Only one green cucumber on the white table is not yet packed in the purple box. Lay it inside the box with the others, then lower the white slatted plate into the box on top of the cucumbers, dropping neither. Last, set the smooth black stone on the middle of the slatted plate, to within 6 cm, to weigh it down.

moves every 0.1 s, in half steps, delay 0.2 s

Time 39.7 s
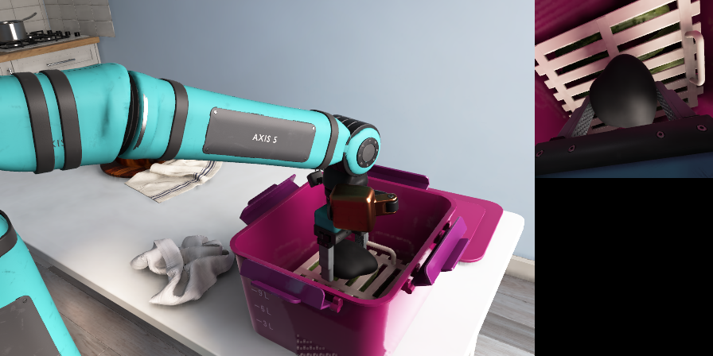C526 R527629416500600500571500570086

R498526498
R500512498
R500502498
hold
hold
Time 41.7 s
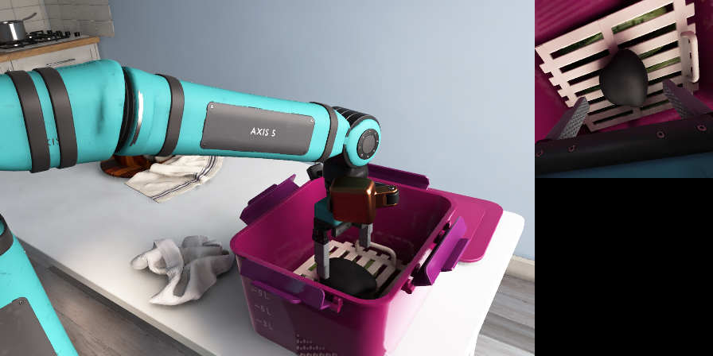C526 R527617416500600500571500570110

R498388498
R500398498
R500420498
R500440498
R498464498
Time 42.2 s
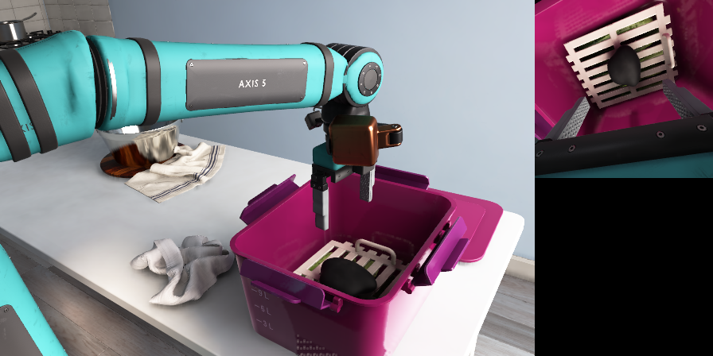C526 R527594416500600500571500570110

hold
hold
hold
hold
hold
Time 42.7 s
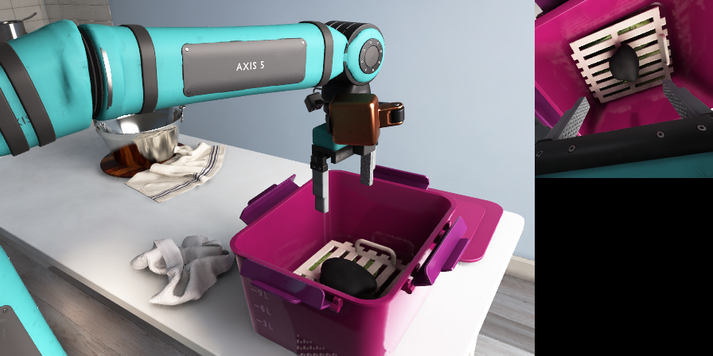C526 R527589416500600500571500570110

hold
hold
hold
hold
hold
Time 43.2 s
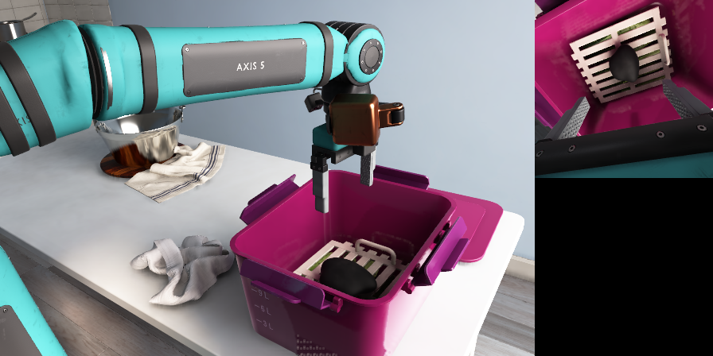C526 R527589416500600500571500570110

hold
hold
hold
hold
hold
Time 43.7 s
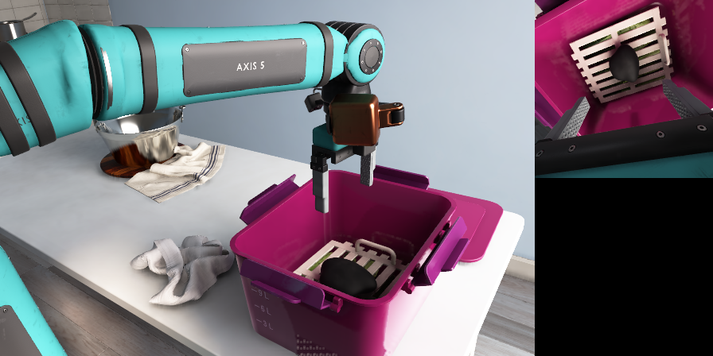C526 R527589416500600500571500570110

done
